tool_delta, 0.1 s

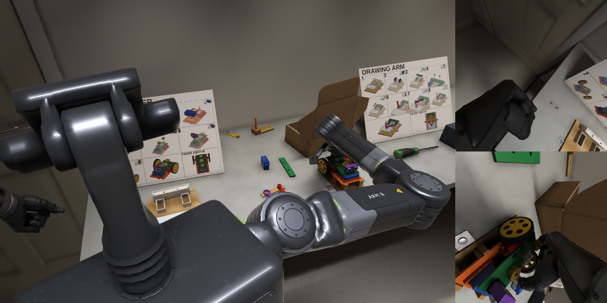R 393 612 811, 77 64 -1, -28 35 90, 46, tips 15 5 125, 15 88 126, 7 43 74, -10 40 65, -22 39 59. L -469 550 536, 68 60 41, 72 -64 -26, 0, tips 21 -44 80, 17 -48 125, 6 -43 74, -10 -40 66, -22 -39 60. Base. Camera 667, -2 57 82, 100 4 0

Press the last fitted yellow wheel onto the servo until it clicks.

R483492486500500500503t500498500i500502500m500500500r500500501l500500500 L500500500t500500500i500500500m500500500r500500500l500500500 B500500500
